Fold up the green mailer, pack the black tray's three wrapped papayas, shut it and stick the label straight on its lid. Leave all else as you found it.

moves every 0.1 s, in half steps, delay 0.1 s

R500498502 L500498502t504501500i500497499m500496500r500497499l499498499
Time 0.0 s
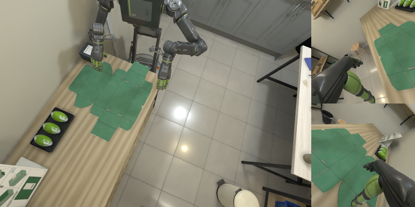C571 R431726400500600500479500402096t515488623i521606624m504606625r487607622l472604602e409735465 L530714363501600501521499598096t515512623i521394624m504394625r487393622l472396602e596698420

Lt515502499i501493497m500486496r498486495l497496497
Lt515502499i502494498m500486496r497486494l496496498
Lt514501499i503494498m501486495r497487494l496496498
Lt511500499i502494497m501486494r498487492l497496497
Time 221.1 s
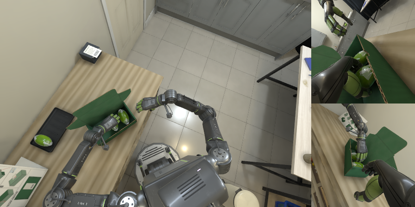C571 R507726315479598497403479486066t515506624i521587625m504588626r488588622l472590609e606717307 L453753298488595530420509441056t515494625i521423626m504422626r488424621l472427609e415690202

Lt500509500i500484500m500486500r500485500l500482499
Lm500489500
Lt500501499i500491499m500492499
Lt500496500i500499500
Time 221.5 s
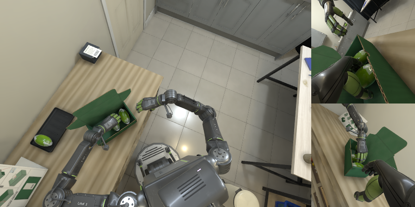C571 R507726314479598497403479486066t515506624i521587625m504588626r488588622l472590609e606717307 L453752298488595530420509441078t515502625i521409626m504410626r488410622l472410609e415690202

Li500501500
Lm500499500
Lt500499500
hold
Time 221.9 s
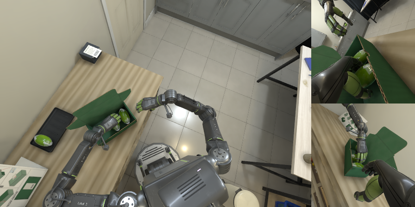C571 R507726315479598497403479486066t515506624i521587625m504588626r488588622l472590609e606717307 L453752298488595530420509441073t515498625i521409626m504409625r488409621l472409608e415690202

L502494499
L502490499
L502476499
L502456499m500501500
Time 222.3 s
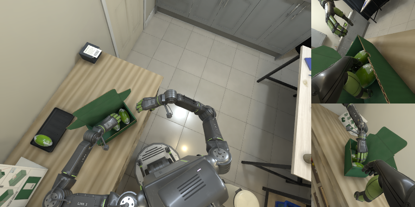C571 R507726315479598497403479486066t515506624i521587625m504588626r488588622l472590609e606717307 L453751298488595530420509441073t515497624i521409626m504408625r488409621l472409608e415690201

L501422496
L499388494
L493374486499504496500
L483374475500506492500
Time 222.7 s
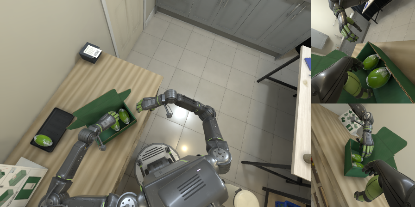C571 R507726315479598497403479486066t515506624i521587625m504588626r488588622l472590609e606717307 L452733297489595530420509441073t515497624i521409626m504409625r488409621l472409608e414685199

L472380464501506488500
L461384456499508485500
L453388449500508484500
L447392448500508484500
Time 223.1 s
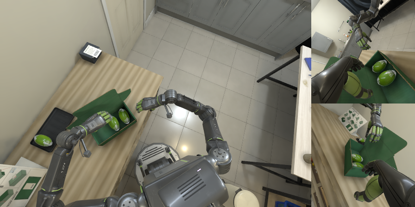C571 R507726314479598497403479486066t515506624i521587625m504588626r488588622l472590609e606717307 L445707289499595531418517446073t515497624i521409626m504409625r488409621l472409608e414678192

L438398450501506486500
L429404454501504486500
L413414467501502486500
L399426482501498488500e496484532
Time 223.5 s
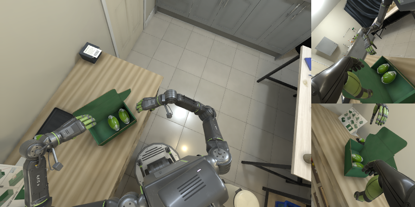C571 R507726314479598497403479486066t515506624i521587625m504588626r488588622l472590609e606717307 L431686279511594532418527449073t515497624i521409626m504409625r488409621l472409608e414675186

L387450501500494492500e496484550
L379478516501490496500e498484561
L379510522500484500500
L382532521501478504500
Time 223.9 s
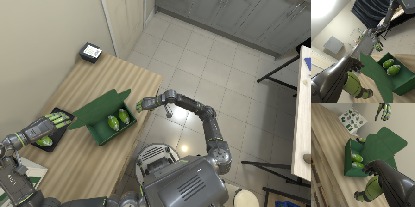C571 R507726315479598497403479486066t515506624i521587625m504588626r488588622l472590609e606717307 L403678280515593535424533445073t515497624i521409626m504409625r488409621l472409608e414671198

L389554510501474506500
L398572496502470511500
L407584484501468515500
L416592473501466515500
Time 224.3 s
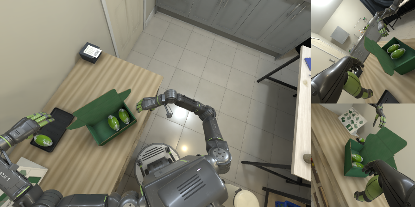C571 R507726315479598497403479486066t515506624i521587625m504588626r488588622l472590609e606717307 L383690281504593538433531432073t515497624i521409626m504409625r488409621l472409608e414672201

L426594466501464515500
L431596461500464516500
L436596458502466517500
L442598457503468515500
